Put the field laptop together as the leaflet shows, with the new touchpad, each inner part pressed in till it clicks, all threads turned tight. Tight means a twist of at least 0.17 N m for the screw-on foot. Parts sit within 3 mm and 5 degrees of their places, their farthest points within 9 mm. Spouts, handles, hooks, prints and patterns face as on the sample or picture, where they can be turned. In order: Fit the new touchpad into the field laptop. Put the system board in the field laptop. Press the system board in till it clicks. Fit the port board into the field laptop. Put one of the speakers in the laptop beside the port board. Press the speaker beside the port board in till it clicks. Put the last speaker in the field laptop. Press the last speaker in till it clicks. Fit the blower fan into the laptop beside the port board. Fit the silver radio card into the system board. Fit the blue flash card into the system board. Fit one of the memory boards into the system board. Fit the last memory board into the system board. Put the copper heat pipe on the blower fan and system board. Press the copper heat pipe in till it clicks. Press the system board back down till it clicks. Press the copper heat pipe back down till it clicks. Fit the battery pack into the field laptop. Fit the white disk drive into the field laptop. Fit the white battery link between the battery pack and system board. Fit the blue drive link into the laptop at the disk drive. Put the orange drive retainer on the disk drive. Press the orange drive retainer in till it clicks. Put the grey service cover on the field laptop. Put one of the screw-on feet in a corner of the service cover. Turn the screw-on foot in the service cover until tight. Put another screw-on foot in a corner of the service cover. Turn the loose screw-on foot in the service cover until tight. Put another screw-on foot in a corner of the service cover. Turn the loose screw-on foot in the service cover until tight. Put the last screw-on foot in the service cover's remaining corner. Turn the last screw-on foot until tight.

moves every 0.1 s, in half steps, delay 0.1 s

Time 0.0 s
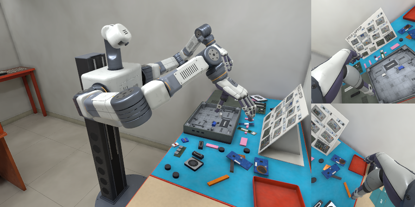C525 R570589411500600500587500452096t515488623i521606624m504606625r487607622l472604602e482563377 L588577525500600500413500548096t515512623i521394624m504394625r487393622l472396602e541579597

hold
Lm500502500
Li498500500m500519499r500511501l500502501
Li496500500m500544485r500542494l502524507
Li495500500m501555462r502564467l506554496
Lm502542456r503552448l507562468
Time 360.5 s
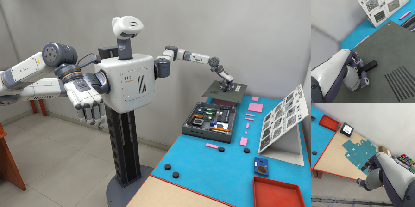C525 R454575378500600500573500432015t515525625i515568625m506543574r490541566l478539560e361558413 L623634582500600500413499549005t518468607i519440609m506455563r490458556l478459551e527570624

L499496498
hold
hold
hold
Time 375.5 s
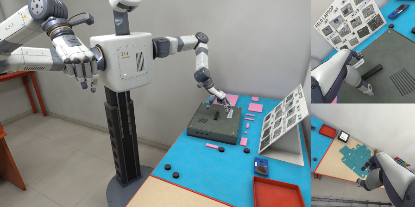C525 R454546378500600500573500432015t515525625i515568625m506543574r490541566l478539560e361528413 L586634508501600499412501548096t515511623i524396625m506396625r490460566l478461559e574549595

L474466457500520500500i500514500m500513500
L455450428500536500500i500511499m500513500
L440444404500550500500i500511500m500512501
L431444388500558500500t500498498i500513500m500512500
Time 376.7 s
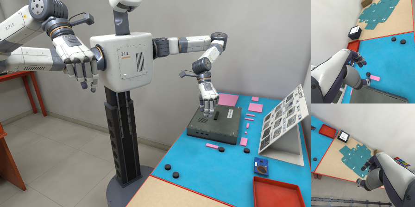C525 R454546378500600500573500432015t515525625i515568625m506543574r490541566l478539560e361529413 L551609451500600500494500600040t515482624i524427625m506427625r490460566l478461559e593543545

L426470382500560500500t501484497i499508499m500508498r500500497l501500498
L426470380498560501500t500499500i500499500m500499500r500500499l501500500
L425476382498560501500
L426478380498562501500m500495501r500500501
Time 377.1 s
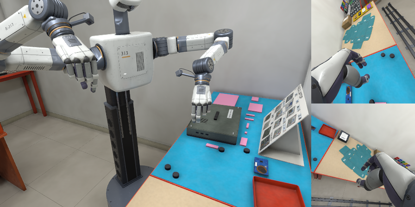C525 R454546378500600500573500432015t515525625i515568625m506543574r490541566l478539560e361528413 L537604428500600500533500594033t515477624i523428625m506428625r490460565l479461559e590538518

L425480378500562500500r500500501l500500501
L426484380500562500500
L426486380498562501500
L426492380498562501500e403546368
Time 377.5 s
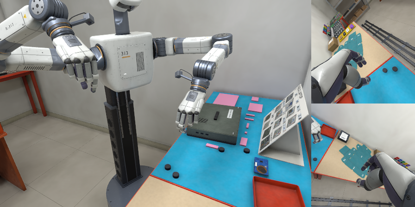C525 R454546378500600500573500432015t515525625i515568625m506543574r490541566l478539560e361528413 L523600405500600501568499573038t515480624i524426625m506427625r490460566l479461560e578543492

L428498385497560499500e386538375
L439508405497550499500
L456514430497536499500
L479510461498520501500
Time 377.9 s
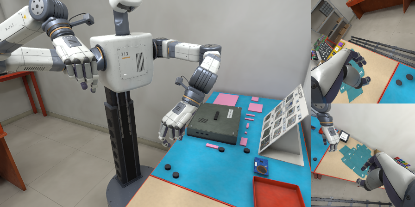C525 R453546378500600500573500432015t515525625i515568625m506543574r490541566l478539560e361529413 L511601386500600501589500546038t515480624i524426625m506427625r490460566l479461560e557550472

hold
L504502498
hold
hold
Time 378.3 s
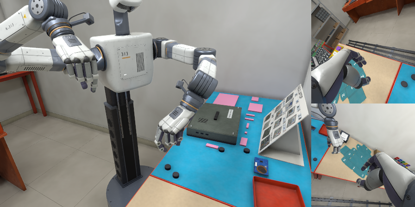C525 R454546378500600500573500432015t515525625i515568625m506543574r490541566l478539560e361529413 L510602384500600500591500543038t515480624i524426625m506427625r490460566l479461560e554551469

B500500503
B500500512
B500500526
B500500539
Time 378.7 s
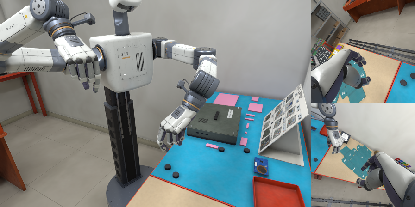C525 R456546378500600500575500434015t515525625i515568625m506543574r490541566l478539560e362529412 L512602385500600500589500545038t515480624i524426625m506427625r490460566l479461560e555551471

B500500551
B500500561
B500500570
B500500575
